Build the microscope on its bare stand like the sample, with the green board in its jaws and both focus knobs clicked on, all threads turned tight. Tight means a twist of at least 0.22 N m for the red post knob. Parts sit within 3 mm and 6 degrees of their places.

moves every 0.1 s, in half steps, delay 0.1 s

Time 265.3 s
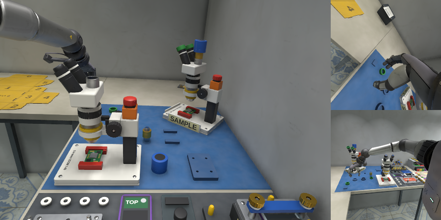C524 R437575448506600493515506599049t512508604i520570605m505570605r492534555e415504360

R583582592517558509500
R562570579512544507500
R539554558510528503500
R520540539
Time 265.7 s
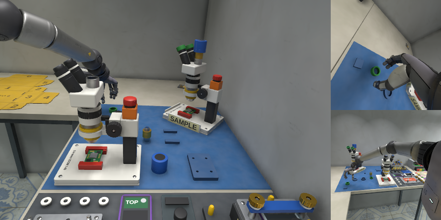C524 R450587461500600499542501591049t512508604i520570605m505570605r492534555e410511380

R507528524
R501516512
R498508506
hold
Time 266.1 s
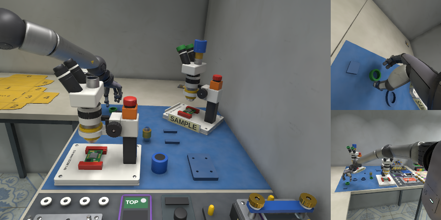C524 R451591464500600500544500590049t512508604i520570605m505570605r492534555e408515385

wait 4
R498496498
hold
R498496496
hold
hold
